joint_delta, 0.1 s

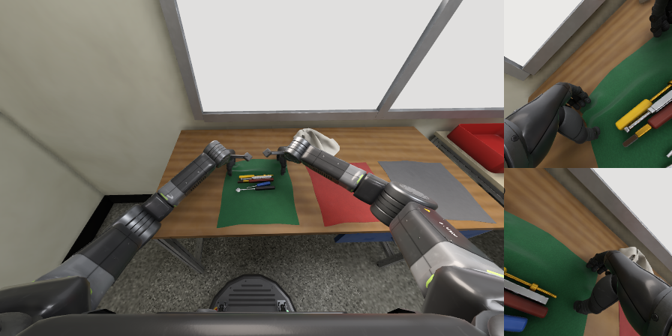R joints 57 28 -69 77 33 -61 51, 598 -137 858, 1 0 -100, 100 4 1, 74, tips 15 2 124, 22 92 126, 4 91 125, -12 92 121, -28 92 108. L joints 44 17 -48 80 18 -70 40, 581 94 858, 1 0 -100, -100 6 -1, 53, tips 15 -14 124, 21 -82 126, 4 -82 125, -12 -82 122, -27 -83 109. Torso joints 356. Base. Head 0 49. Camera 75 -1 1445, 65 0 -76, 0 -100 0

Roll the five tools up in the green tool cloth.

Rt500500500i500500500m501500501r500500500l500501500 L500500500500500500500505t499504500i500499500m500499500r500498500l500497500 B500500500
